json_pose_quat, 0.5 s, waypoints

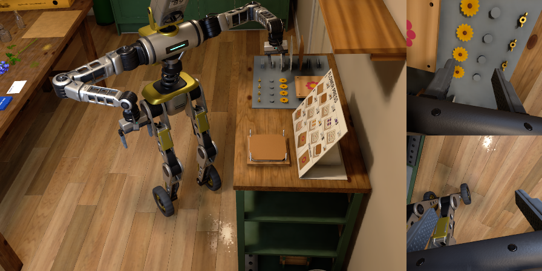R 300 -340 124, 0 0 -100, 0 -100 0, 110. L 291 442 179, 6 6 -100, -64 -77 -9, 52. Base. Camera 1561 -718 1253, -65 36 -67, 54 84 -8
{"right": {"position": [0.300, -0.340, 0.124], "rotation": [0.001, -1.000, 0.000, 0.000], "gripper": 0.110}, "left": {"position": [0.291, 0.442, 0.179], "rotation": [0.040, -0.939, 0.340, -0.017], "gripper": 0.052}, "base": [0.000, 0.000, 0.000]}

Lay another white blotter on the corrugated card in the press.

{"right": {"rotation": [0.000, -1.000, 0.000, 0.000]}, "left": {"position": [0.156, 0.593, 0.198], "rotation": [0.001, -0.940, 0.342, -0.001]}}
